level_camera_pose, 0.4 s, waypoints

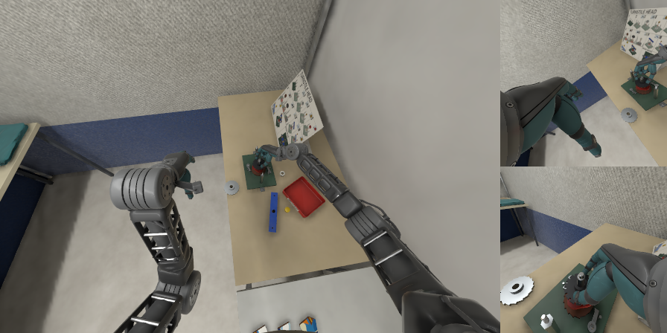R 50 750 413, -42 88 -22, -46 0 89, 24, tips 15 20 124, 15 74 126, 6 43 74, -10 40 66. L -182 468 203, 0 100 0, 15 0 -99, 96, tips 15 12 123, 21 -106 124, 4 -106 125, -13 -107 122. Base. Head -9 63. Camera 848, 0 89 46, 100 0 0
R512687353458588478454500589024t500500500i500500500m500500500r500500500 L454617301500600500515500401096t500500500i500500500m500500500r500500500 B500500500 E500500

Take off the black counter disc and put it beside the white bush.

R512688353458588478454500589024
